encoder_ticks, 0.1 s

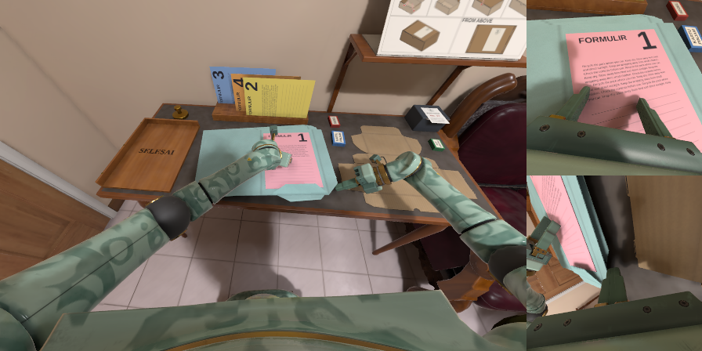R joints 26 48 -26 79 -105 85 -21, 472 -296 29, 12 73 -67, -7 -67 -74, 0. L joints 54 -5 -61 61 30 -62 -128, 616 -92 45, 61 -30 -73, -43 -90 0, 80. Torso joints 306. Base. Head -3 54. Camera 150 -4 572, 58 -3 -81, -5 -100 0
2349,2599,1757,2952,857,3010,1812,0,2664,1996,1349,2740,2395,1344,596,80,306,0,0,2048,2015,2667

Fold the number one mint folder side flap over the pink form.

2356,2605,1758,2984,852,3012,1847,0,2664,1994,1348,2727,2401,1353,590,80,306,0,0,2048,2013,2665
